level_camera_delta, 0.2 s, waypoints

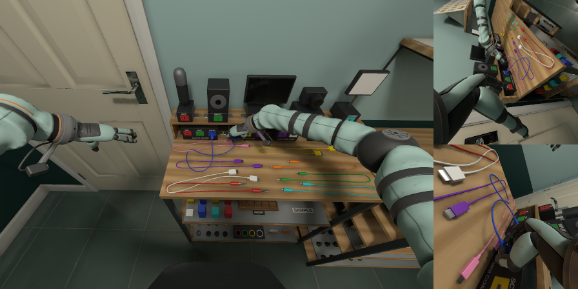R 79 507 478, -2 93 37, -100 -2 1, 3, tips 15 27 91, 15 49 92, 5 38 53. L -286 340 300, -17 90 40, -93 0 -37, 81, tips 13 10 103, 18 -89 104, 3 -90 105. Base. Head 0 41. Camera 1365, 0 75 66, 100 0 0

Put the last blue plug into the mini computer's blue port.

R500500503500500500497t501506498i501494497m500500500 L500500500
